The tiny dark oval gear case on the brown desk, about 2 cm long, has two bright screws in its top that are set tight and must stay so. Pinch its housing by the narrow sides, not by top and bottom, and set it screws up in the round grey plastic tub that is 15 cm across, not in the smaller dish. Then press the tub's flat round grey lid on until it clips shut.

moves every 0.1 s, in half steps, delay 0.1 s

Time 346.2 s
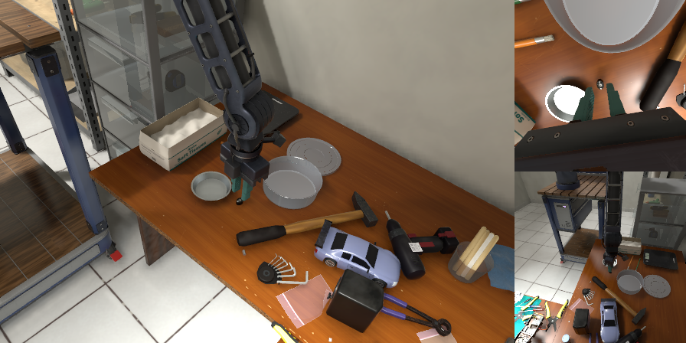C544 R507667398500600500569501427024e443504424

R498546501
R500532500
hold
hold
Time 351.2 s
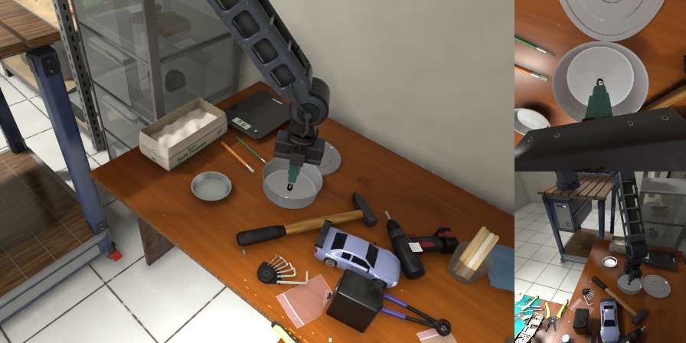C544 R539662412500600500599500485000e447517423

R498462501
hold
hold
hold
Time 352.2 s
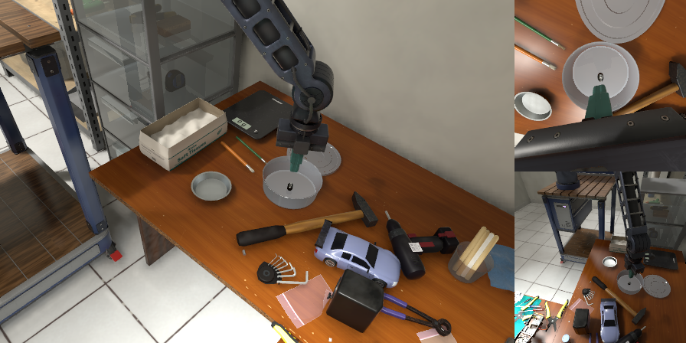C544 R539656413500600500600500493000e446513423

R485520559503484510500e506516490
R482524579504478512500e506520486
R481524595505474513500e509526482
R482520606504470512500e510528479
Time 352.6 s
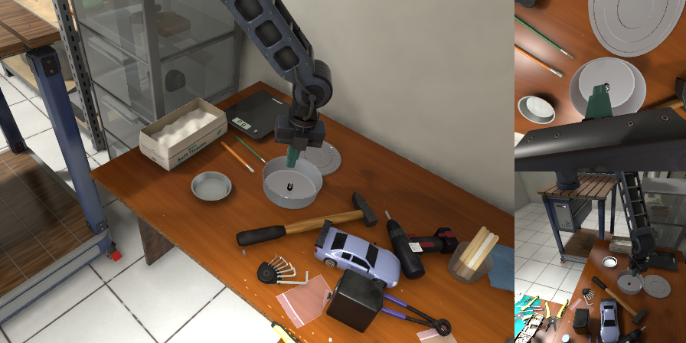C544 R537658420496600501600504500000e447515422

R485512613504468512500e510530475
R494500617502466508500e510530475
R501490614503466505500e511532472
R514476607503468501500e510532470
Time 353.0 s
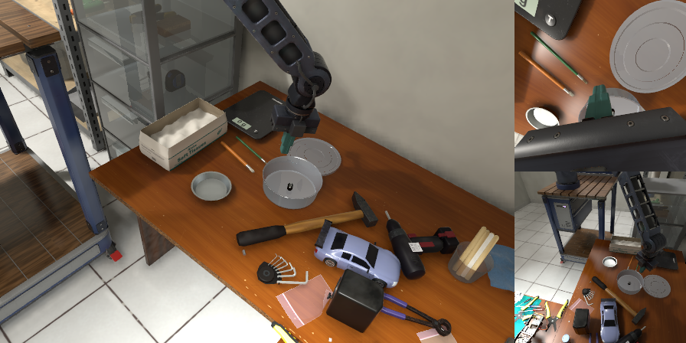C544 R534661439489599501598511519000e448521418

R524464600501470497500e510532470
R534454586499474494500e509530469
R542448575500478491500e507530470
R551440557498482487500e507526470
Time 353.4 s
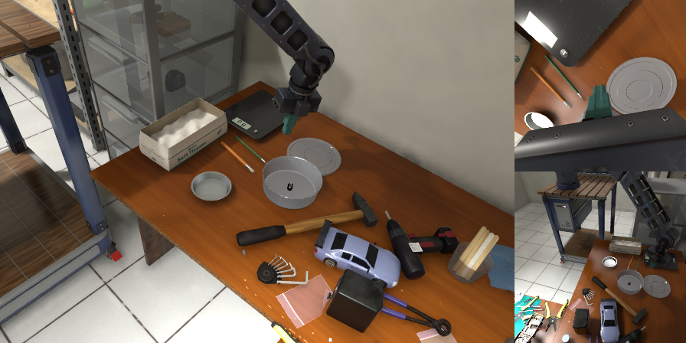C544 R538656454490599499593510534000e450526414

R554438544498486487500e506524472
R552440532497490486500e505520475
R550444519498494487500e504516478
R542450512498496487500e503512483
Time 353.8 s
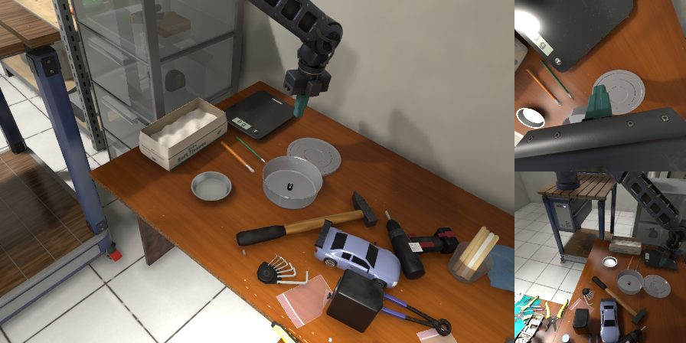C544 R546647461496600498591504541000e450529410

R534462505e502510486
R523474502499498494500e502506490
hold
R506492499499500498500
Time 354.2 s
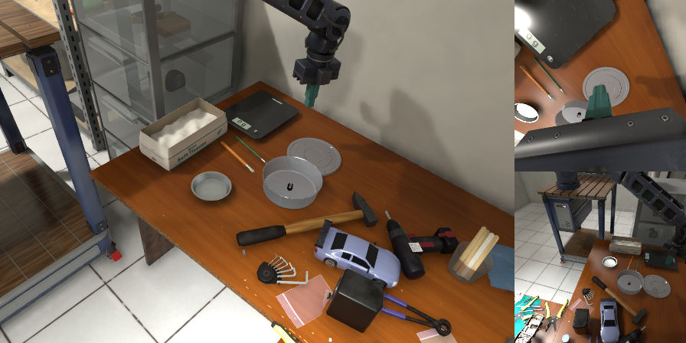C544 R551641462501600497591501542000e451531408

R503496501
hold
hold
hold
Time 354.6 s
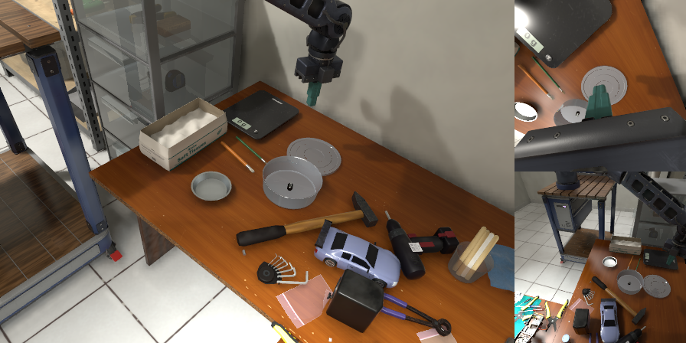C544 R551640462501600497591500542000e451531408

R500530500
R500560500
R498594501
R498608501
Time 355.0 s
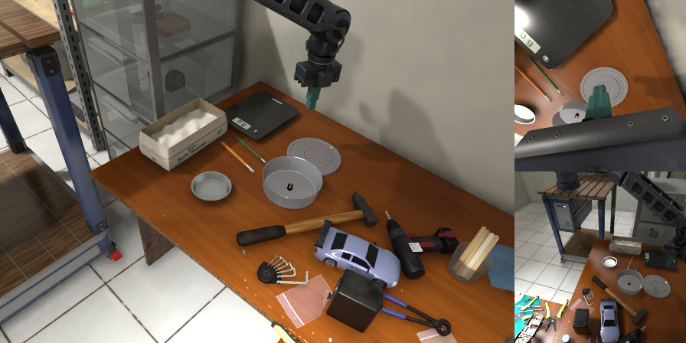C544 R551647462501600497591500542000e451536410

R500616500
R499614498
R499602498e490594521
R500584500
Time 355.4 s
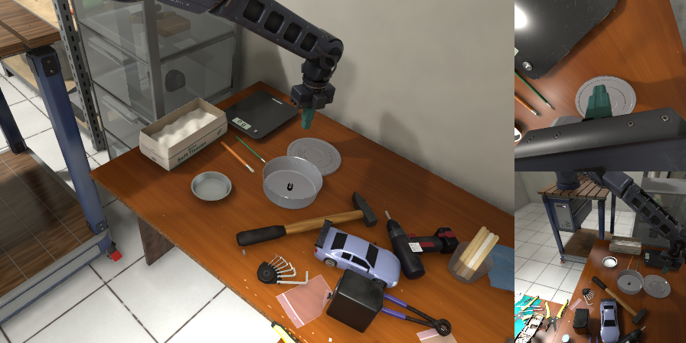C544 R551662462501600497591501542000e450547413

R502564499
R500548500
R499530503496500497500
R496518506491500496500
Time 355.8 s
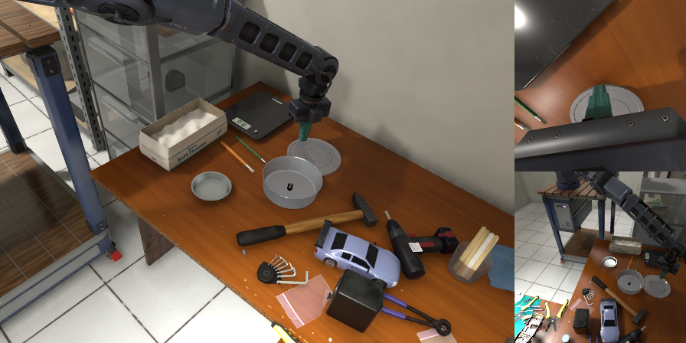C544 R551671462501600497591500542000e449558416

R496518506485500492500
R496518509478500488500
R495518507472500485500
R496518506467500483500
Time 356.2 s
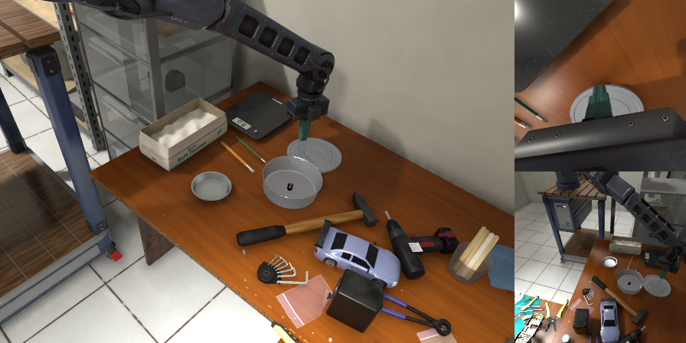C544 R551671463506599486591500542000e448556421

R496518506464500482500
R496518504462498483500
R497518504461498481500
R497518504461498481500
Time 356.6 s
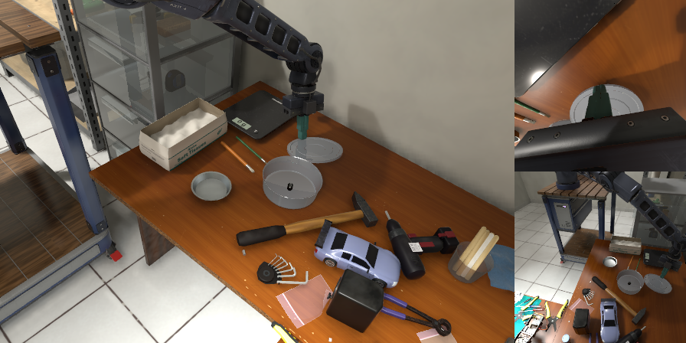C544 R551671463515593466591500542000e446555431

R496518502461500481500
R496518500464502482500
R490518494468510485500
R483518484476520488500
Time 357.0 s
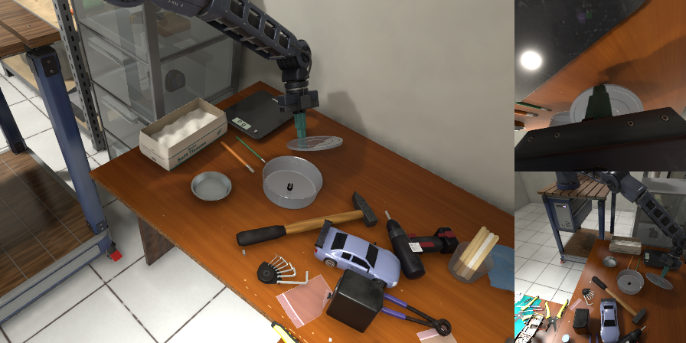C544 R551671464523582448591500541000e441561442

R470518472487534491500
R458518461494544492500
R451518456499550494500
R446518456501552497500
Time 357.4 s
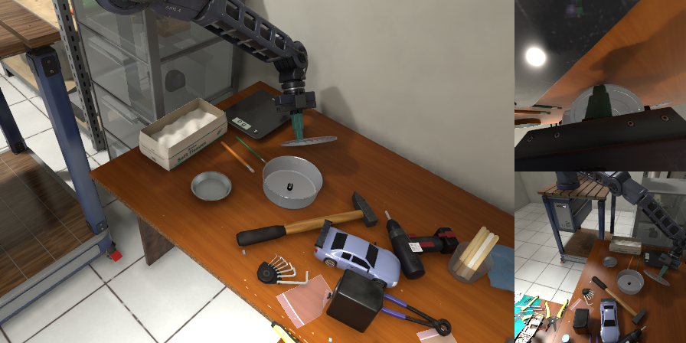C544 R547671460518577439597496524000e440564445

R452518462504546500500
R460518469509538504500
R470516477517526507500e519482454
R479514481524518508500
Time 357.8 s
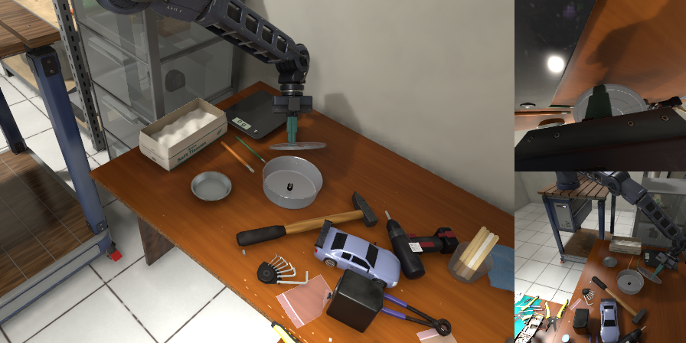C544 R542671456506580440600494503000e441563441

R484512486530510510500
R487508488531508509500
R490500494531504509500
R494490496530504507540
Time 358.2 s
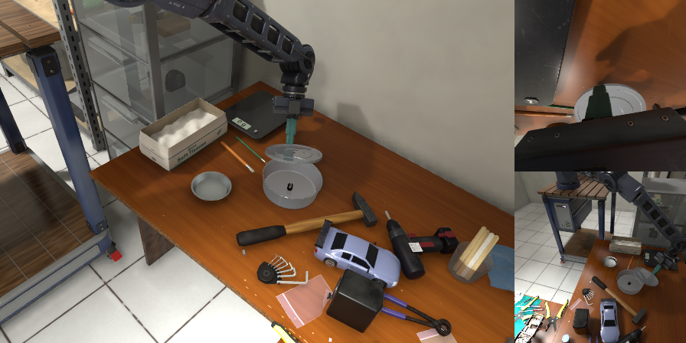C544 R541671455501588453600498498000e446555432

R496480500531504504540
R502472504534504501540
R507472505539504498540
R510476506546506497540
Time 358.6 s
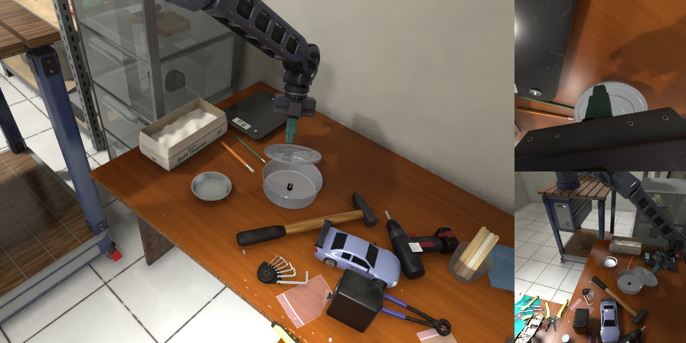C544 R541668455499595469600499496016e449545422

R510482506547506499540
R510484506547508499540
R510486506539506498540
R509488504530506498531
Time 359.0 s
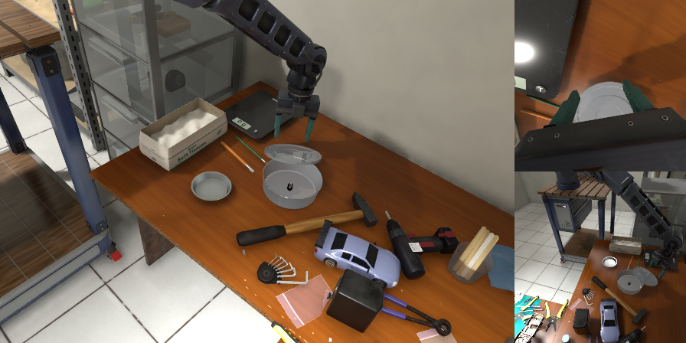C544 R542666456499600492600500492097e451540408

R505492502
hold
R502498499504500500500
hold
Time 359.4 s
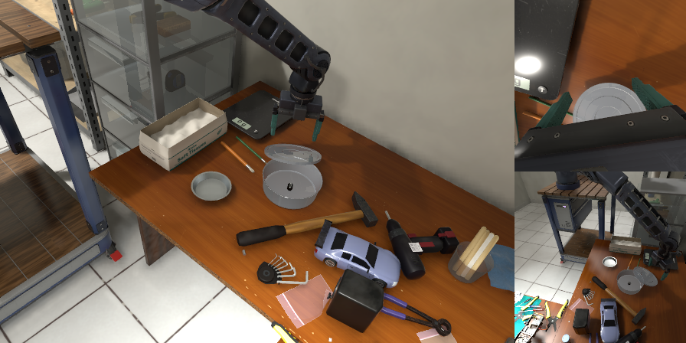C544 R543665456500600499600500491108e451539404

hold
hold
R494520496500494500500
R492540493500488500500
R490552489500486500500e500538491
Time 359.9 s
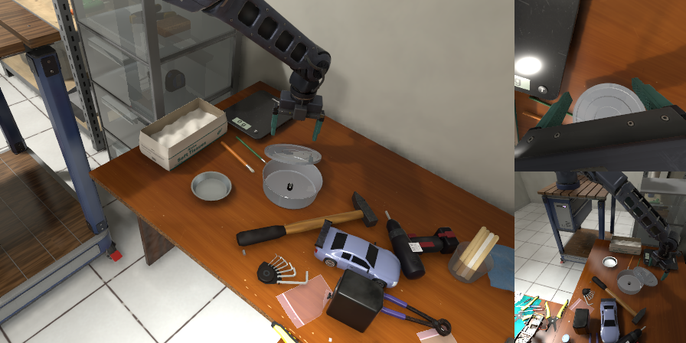C544 R543666456500600500600500492108e451540403

R492548488500488500500
R495532485500492500500
R495520482
R499506480
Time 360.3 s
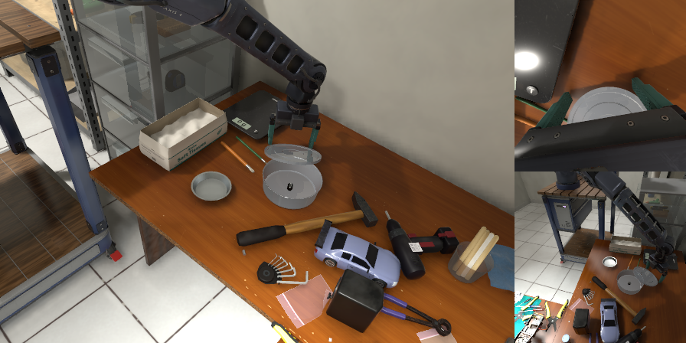C544 R541673454500600500600500498108e451544402

R498502479
R498500479
R498500479
R498500479
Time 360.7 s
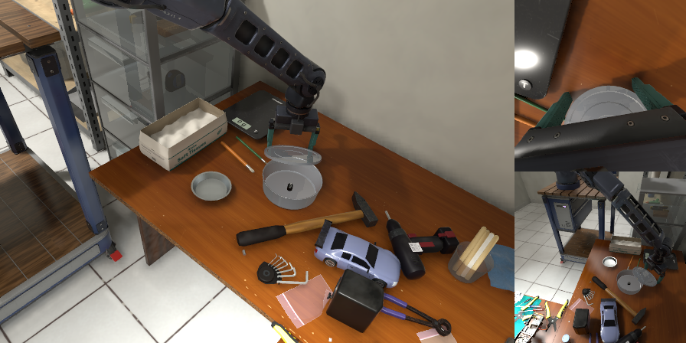C544 R541673451500600500600500499108e451544399

R498498479
R499496480491500500500
R498492483482500500500
R499490485471500501500
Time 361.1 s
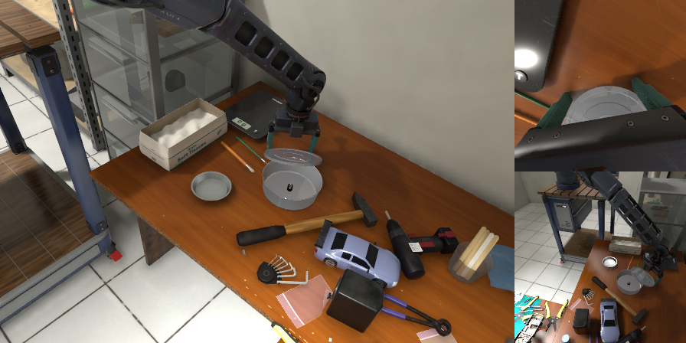C544 R541673448500600498600500499108e451542399

R499484485466500499500
R498478483466500499500
R500472482470500499500
R501468479476502501500
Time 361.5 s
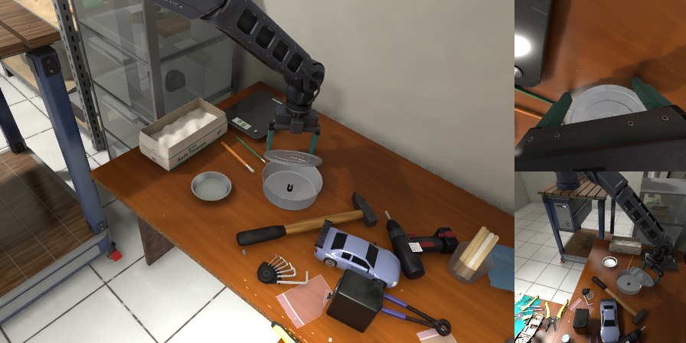C544 R540671446500598482600500499108e451540408

R501468479483504502500
R502472477491508500500
R501476475498510501500
R503482474502510499500
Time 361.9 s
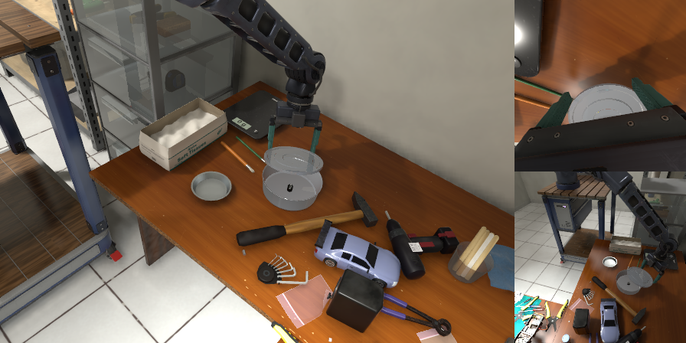C544 R541666442499596474600500496108e451537410

R503488471504510500500e503488467
R503492471504508500500e503490465
R501496470504506500500
R498496474504502500500
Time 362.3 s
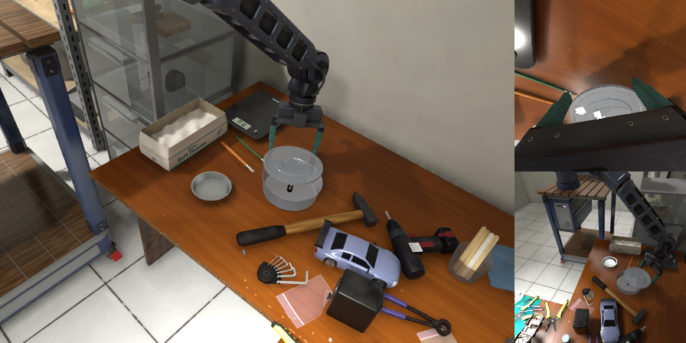C544 R541664438498597476600500491108e451535405

R496496475
hold
R499498489502500499500
hold
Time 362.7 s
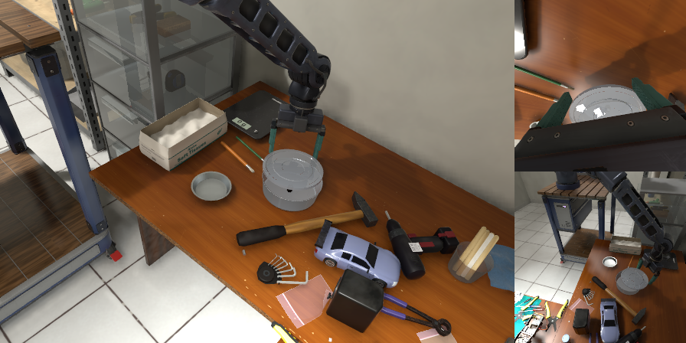C544 R541664435498597477600500491108e451533402

hold
hold
R498498492
R498498483
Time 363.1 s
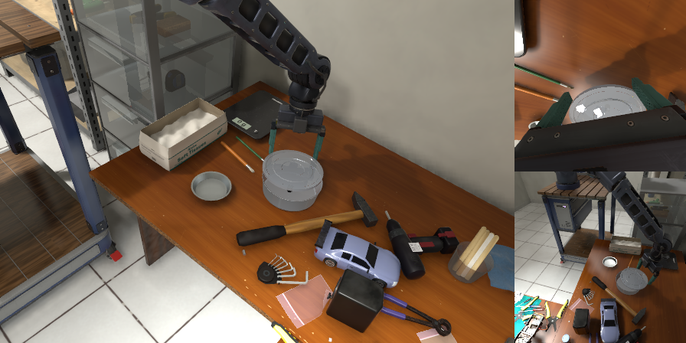C544 R541664434498597478600500491108e451533402

R497498477
R499498476
R499498476
R497498477
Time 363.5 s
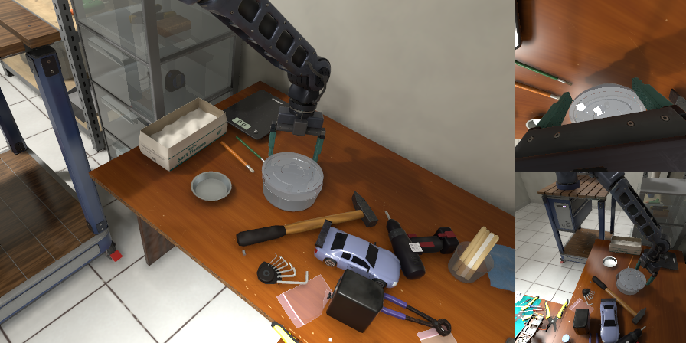C544 R540664431498597478600500491108e451532400

R496498475
R496498475
R496498475
R498494479
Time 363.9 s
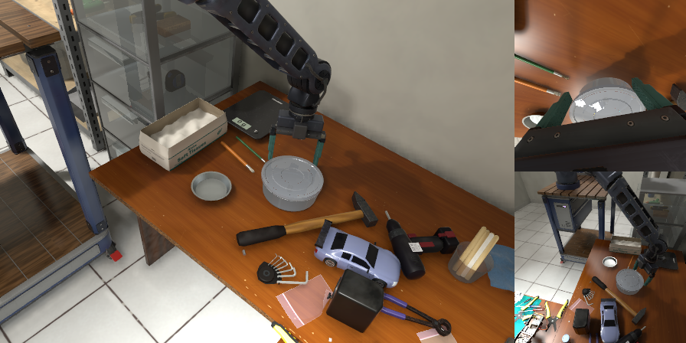C544 R540663427498597478600500491108e451530397

R500480487
R500464491503500501500
R497460472511500499500e494460445
R495466446521500498500
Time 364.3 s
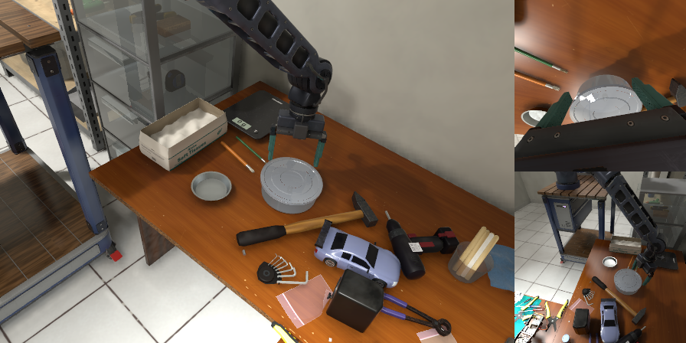C544 R540660425498598479600500491108e451526394

R493480425528500497500
R493492420532500497500
R494498431528500497500
R494502445524500499500
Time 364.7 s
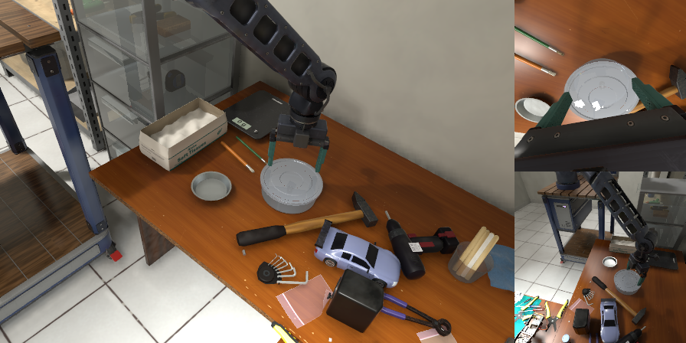C544 R539657413500600494600500491108e449522376

R496502466
hold
R499500494
hold
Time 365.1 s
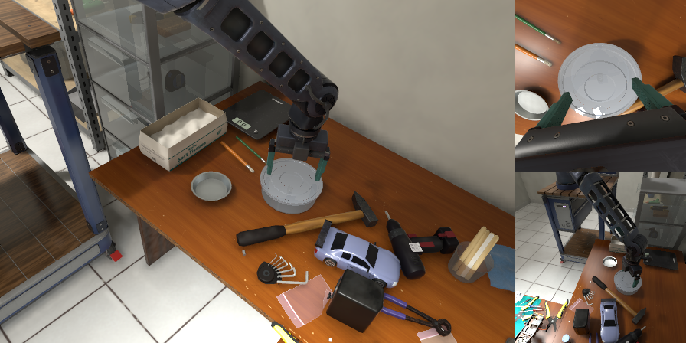C544 R538658409500600500600500491108e448522369

hold
hold
R498512496
R496524496
R496532496
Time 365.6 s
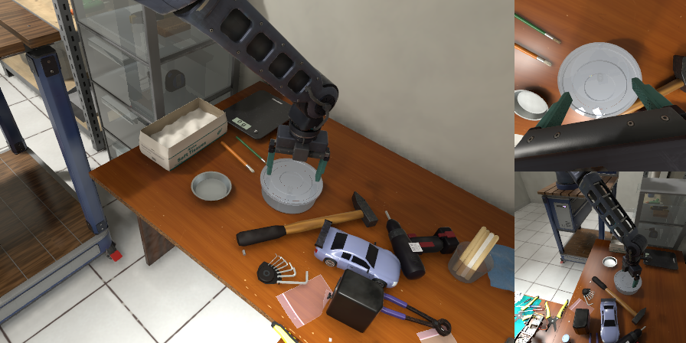C544 R538659409500600500600500491108e448523369

R496532497
R499530498e502526499
R499538498e504532500
R497546499e504538500
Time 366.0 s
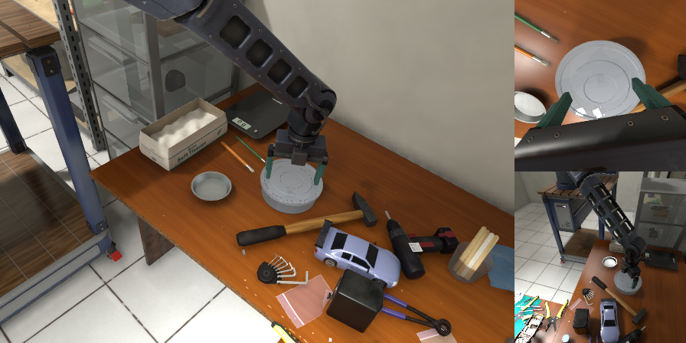C544 R538661409500600500600500491108e448525369

R499552498
R499554498
hold
hold
R502502499
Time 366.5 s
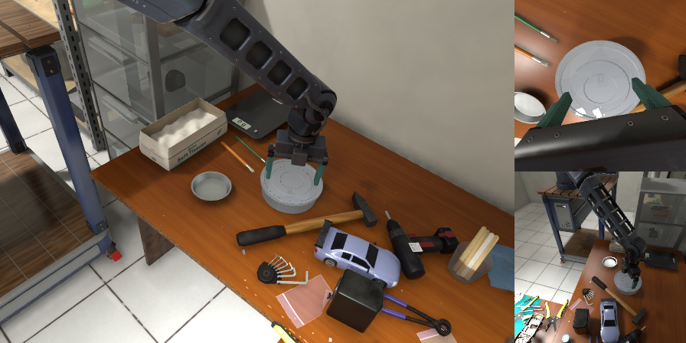C544 R538661409500600500600500491108e448525368

hold
hold
R500504500
hold
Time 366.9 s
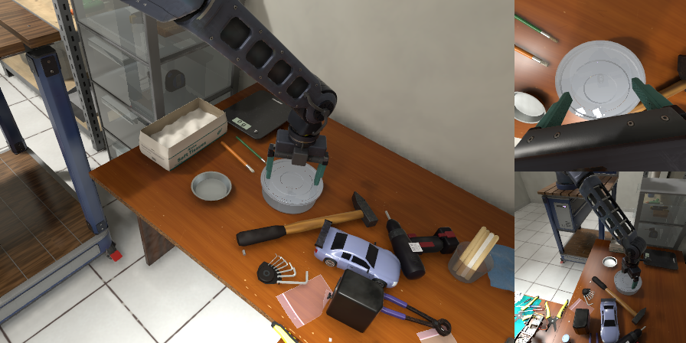C544 R538661409500600500600500491108e448525369

R498502501
R498500501
R497478499
R493448499
R477418498e484424477
R453402497
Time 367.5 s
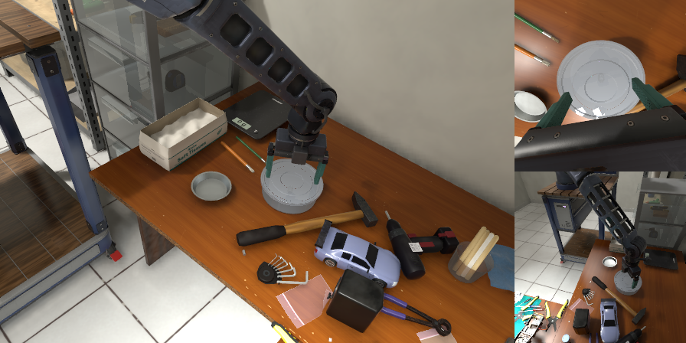C544 R538657409500600500600500491108e447519368

R430408495
R417418495
R419436496
R432452494
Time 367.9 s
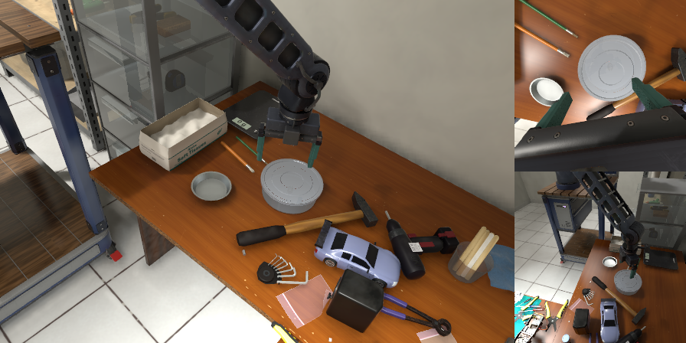C544 R530645408500600500600500491108e444506364

R453470497
hold
hold
hold
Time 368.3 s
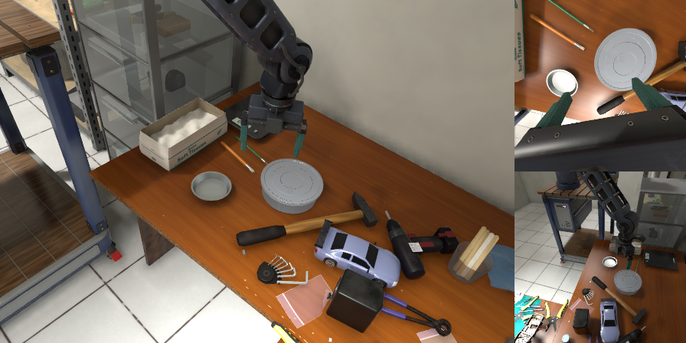C544 R521638408500600500600500491108e440496362

R500498500
hold
hold
hold
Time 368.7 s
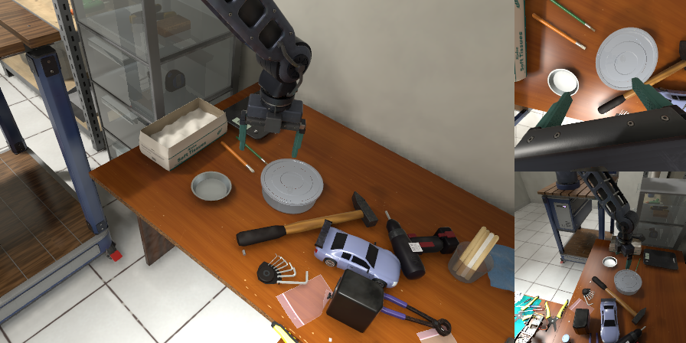C544 R521638408500600500600500491108e440495362

hold
hold
hold
hold
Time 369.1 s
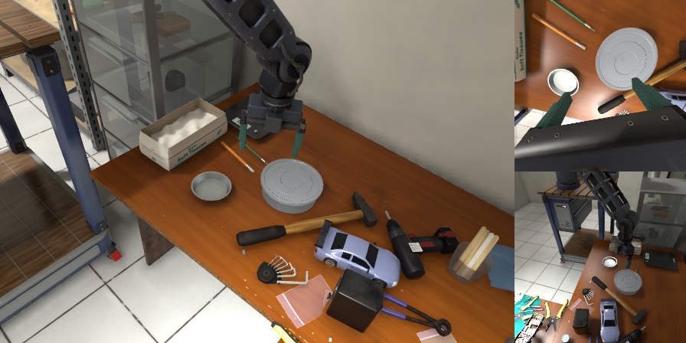C544 R521638408500600500600500491108e440495362

done
